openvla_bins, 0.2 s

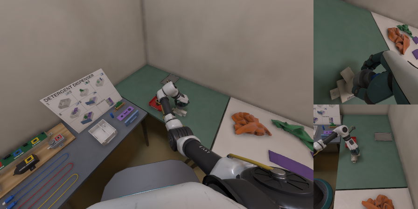R 184 2 815, 0 63 77, 99 -12 9, 41, tips 25 20 124, 25 74 125, 6 79 126, -10 43 56, -22 42 51. Base. Camera 719, 0 -64 -77

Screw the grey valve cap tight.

128 128 128 128 127 129 0 124 127 129 128 129 128 128 128 128 128 128 128 128 128 128 128 128 128
